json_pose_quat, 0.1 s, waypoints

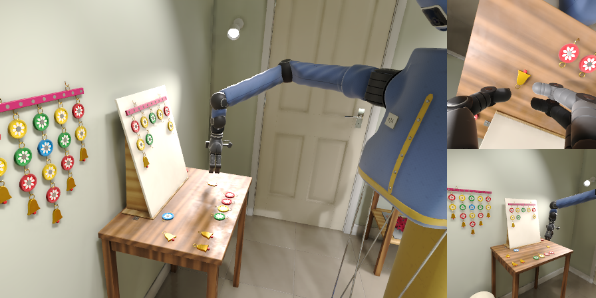R 689 -575 87, 6 -1 -100, -6 100 -1, 35, tips 0 -29 159, 15 28 160, -15 28 160. Base. Camera 770 806 720, -9 -93 -35, -100 7 6
{"arm": {"position": [0.689, -0.575, 0.087], "rotation": [0.029, -0.028, 0.999, -0.005], "gripper": 0.035, "thumb": [0.000, -0.029, 0.159], "index": [0.015, 0.028, 0.160], "middle": [-0.015, 0.028, 0.160]}, "base": [0.000, 0.000, 0.000]}

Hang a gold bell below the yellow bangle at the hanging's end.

{"arm": {"position": [0.683, -0.574, 0.069], "rotation": [0.003, -0.022, 1.000, 0.005]}, "base": [0.000, 0.001, 0.000]}
